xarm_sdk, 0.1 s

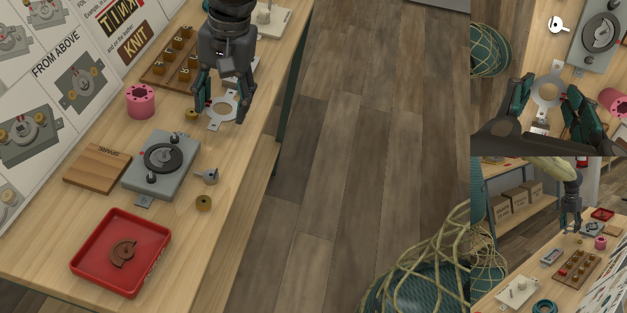R 686 -280 68, -1 0 -100, 85 -52 -1, 61. Camera 851 292 567, -23 -65 -73, -97 24 8
arm.set_servo_cartesian([686.2, -280.1, 67.6, -179.6, 0.1, 58.4])
arm.set_gripper_position(460)

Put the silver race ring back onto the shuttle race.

arm.set_servo_cartesian([721.8, -256.5, 76.1, -179.6, 0.2, 58.4])
arm.set_gripper_position(417)
